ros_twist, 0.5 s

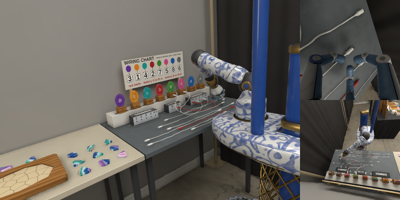R 513 -367 860, 1 -56 -83, -85 -44 29, 22, tips 0 -20 132, 16 9 131, -16 9 132. Base. Camera -491 943 1347, 81 -52 -26, -56 -82 -11

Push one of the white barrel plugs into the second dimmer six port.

twist: {linear: {x: 0.011, y: -0.026, z: -0.060}, angular: {x: 0.00, y: 0.01, z: 0.01}}
gripper: {position: 0.012}
thumb: {thumb_x: 0.000, thumb_y: 0.009, thumb_z: -0.003}
index: {index_x: -0.009, index_y: -0.004, index_z: -0.004}
middle: {middle_x: 0.007, middle_y: -0.005, middle_z: -0.004}
cmd_vel: {linear: {x: 0.000, y: 0.000}, angular: {z: 0.000}}
